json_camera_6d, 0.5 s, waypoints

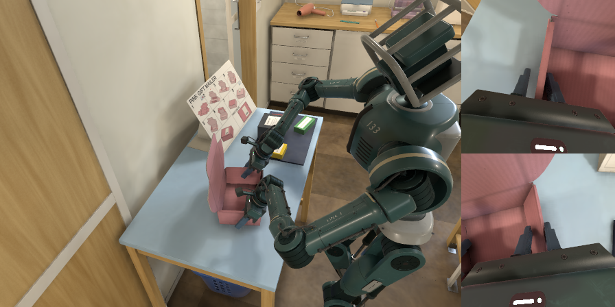R 57 78 1381, -49 62 61, 10 -66 75, 26. L 32 250 1239, -52 68 52, 12 -54 84, 32. Base. Camera 1019, -6 -76 -65
{"right": {"position": [0.057, 0.078, 1.381], "rotation": [-0.865, -0.429, -0.259, 0.102, -0.657, 0.747], "gripper": 0.026}, "left": {"position": [0.032, 0.250, 1.239], "rotation": [-0.848, -0.495, -0.192, 0.123, -0.536, 0.835], "gripper": 0.032}, "base": [0.000, 0.000, 0.000]}

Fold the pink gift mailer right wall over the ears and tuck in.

{"right": {"position": [0.056, 0.078, 1.383], "rotation": [-0.866, -0.428, -0.258, 0.103, -0.658, 0.746], "gripper": 0.025}, "left": {"position": [0.033, 0.263, 1.247], "rotation": [-0.832, -0.524, -0.183, 0.113, -0.482, 0.869], "gripper": 0.032}, "base": [0.000, 0.000, 0.000]}
